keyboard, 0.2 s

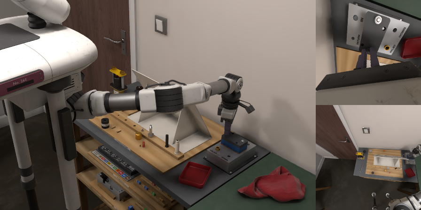R 291 910 1372, 0 100 1, -34 1 -94, 11. Base. Camera 1018, 0 50 87, 100 0 0

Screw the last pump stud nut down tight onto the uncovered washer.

> d1 r1 q3 x11
